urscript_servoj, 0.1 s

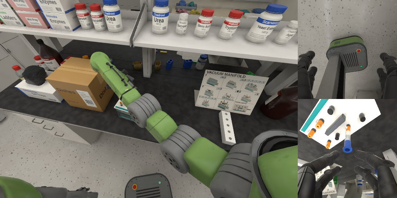R joints -34 52 29 24 91 144 124, 625 28 1168, 16 -48 -86, 92 38 -3, 29, tips 18 -23 147, 18 22 146, -18 22 147, -18 -22 147. L joints 84 8 -11 69 147 99 -128, 98 436 694, -7 -28 -96, 97 -26 0, 126, tips 18 74 147, 18 -74 147, -18 -74 147, -18 74 147. Torso joints 846. Base. Head -8 51. Camera 108 -8 1686, 62 -9 -78, -14 -99 0
servoj([-0.6006, 0.9082, 0.5107, 0.4246, 1.5904, 2.5216, 2.1655]) # right
rq_move(196) # right
set_thumb([0.018, -0.023, 0.147]) # right
set_index([0.018, 0.022, 0.146]) # right
set_middle([-0.018, 0.022, 0.147]) # right
set_ring([-0.018, -0.022, 0.147]) # right
servoj([1.4595, 0.1348, -0.1963, 1.2010, 2.5742, 1.7218, -2.2368]) # left
rq_move(0) # left
set_thumb([0.018, 0.074, 0.147]) # left
set_index([0.018, -0.074, 0.147]) # left
set_middle([-0.018, -0.074, 0.147]) # left
set_ring([-0.018, 0.074, 0.147]) # left
set_torso([0.846])
set_base([0.000, 0.000, 0.0000])
set_head([-0.1407, 0.8983])

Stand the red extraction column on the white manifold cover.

servoj([-0.6005, 0.9173, 0.5313, 0.4035, 1.5705, 2.5437, 2.1421]) # right
rq_move(197) # right
set_thumb([0.018, -0.022, 0.147]) # right
set_index([0.018, 0.023, 0.146]) # right
